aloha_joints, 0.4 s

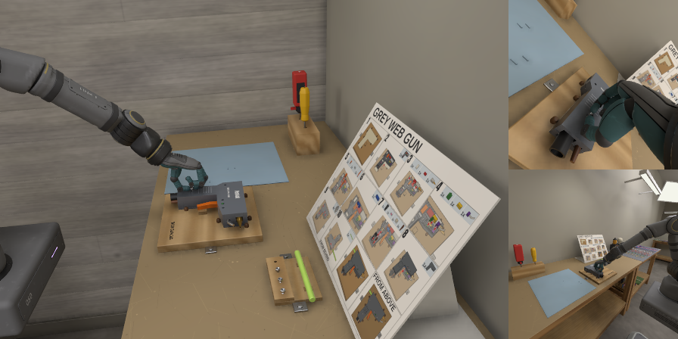R joints -37 18 -7 114 -62 21 85, 495 202 49, 9 0 -100, 100 0 9, 2, tips 14 28 91, 15 48 92, 5 37 61. Torso joints 525. Base. Camera 579 -752 535, 6 91 -42, 99 -10 -6
[-0.649, 0.316, -0.118, 1.997, -1.083, 0.365, 1.491, 0.02, 0.014, 0.028, 0.091, 0.015, 0.048, 0.092, 0.005, 0.037, 0.061, 0.525, 0.000, 0.000, 0.000]

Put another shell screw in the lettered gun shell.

[-0.649, 0.316, -0.118, 1.997, -1.082, 0.365, 1.491, 0.09, 0.014, 0.025, 0.091, 0.014, 0.053, 0.092, 0.005, 0.037, 0.062, 0.525, 0.000, 0.000, 0.000]
